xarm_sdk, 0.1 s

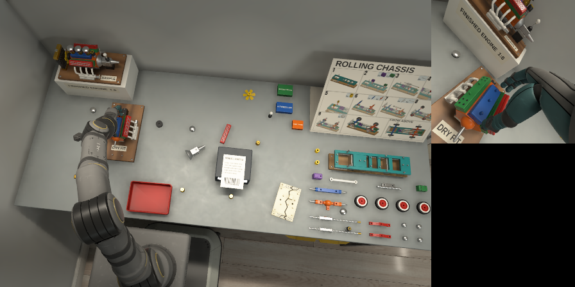R 508 197 112, 0 0 -100, 100 4 0, 64, tips 13 1 105, 18 78 106, 3 78 105. Base. Camera 136 -186 1153, 31 3 -95, 11 -99 0
arm.set_servo_cartesian([508.3, 196.6, 112.5, -179.8, 0.2, 92.3])
arm.set_gripper_position(677)
arm.move_thumb(12.7, 1.0, 104.7)
arm.move_index(17.6, 77.6, 105.7)
arm.move_middle(3.4, 78.0, 105.2)
base.move(0.0, 0.0, 0.0)

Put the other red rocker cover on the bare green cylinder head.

arm.set_servo_cartesian([513.5, 149.6, 113.6, -176.2, 3.1, 100.6])
arm.set_gripper_position(491)
arm.move_thumb(12.7, 11.3, 104.7)
arm.move_index(17.6, 68.0, 105.6)
arm.move_middle(3.4, 66.7, 105.1)
base.move(0.0, 0.2, 0.0)
